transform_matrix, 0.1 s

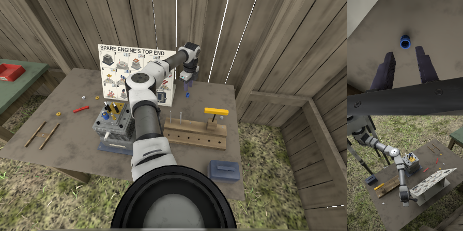R 892 -84 81, -1 -1 -100, 77 -64 0, 33. Base. Head 0 54. Camera 243 0 694, 59 0 -81, 0 -100 0
matrix: 0.640 0.769 -0.008 0.892 0.769 -0.640 -0.010 -0.084 -0.013 0.000 -1.000 0.081; gripper: 0.033
base: 0.000 0.000 0.000
head: 0.000 0.944

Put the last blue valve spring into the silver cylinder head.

matrix: 0.534 0.846 -0.007 0.892 0.845 -0.534 -0.011 -0.083 -0.013 0.000 -1.000 0.077; gripper: 0.036
